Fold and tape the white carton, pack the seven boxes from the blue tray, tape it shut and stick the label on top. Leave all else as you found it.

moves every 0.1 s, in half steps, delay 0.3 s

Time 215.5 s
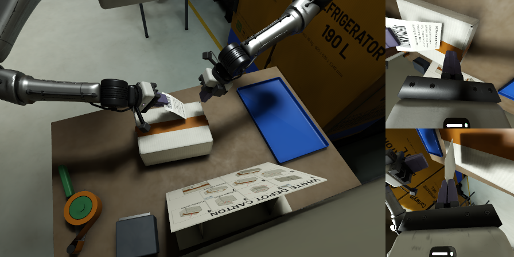C561 R481646357570562535438577487000e369598339 L512650363454588490586547518000e597588416

R471540493498500505500 L449538489
R474542494499500507500 L451540490
R478544496499500507500 L454544491
R483544498499500507500 L461546491
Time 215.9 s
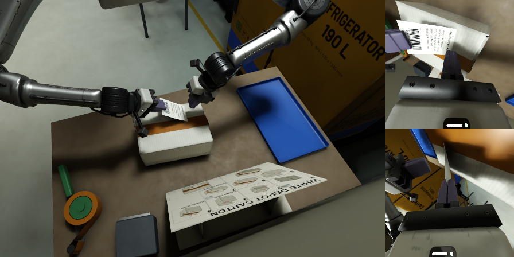C561 R477655357569564535437576486000e368601341 L501658361454588491586547518000e590594408

R490528498498500505500 L478542496e476520485
L493532499e488512495
L500516500498502501500
R500500500
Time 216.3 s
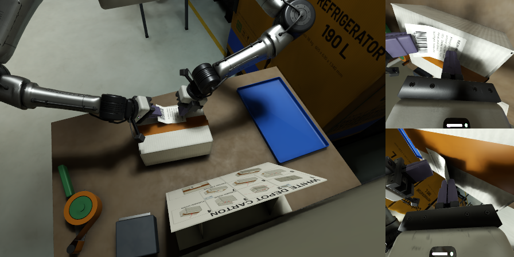C561 R473663356566567535433573486000e366603343 L493666359454588491587547518000e582601402

hold
hold
R500500500500500500512
hold
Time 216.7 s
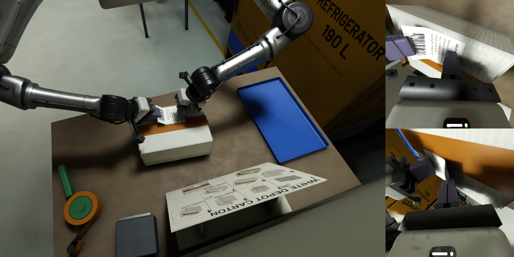C561 R473665356565568535432572485000e367603343 L492670359454588490586547517000e581603401

hold
hold
hold
hold
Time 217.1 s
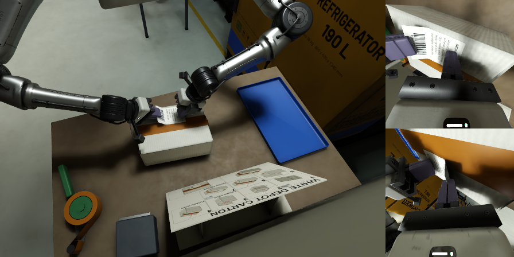C561 R473665356565568535432572485000e367604343 L492670359454588490586547517000e581603401

R491496496
R475492488
R462494484496504500500
R455504488486512503500
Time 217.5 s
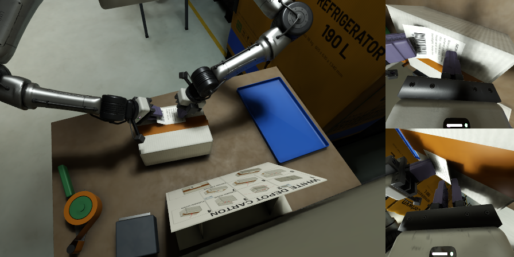C561 R473665356565568535432572485012e367604343 L492670359454588490586547517000e581603401

R453510493480518506500
R452510494479520507500
R461514496484516504500
R481522499492508502500
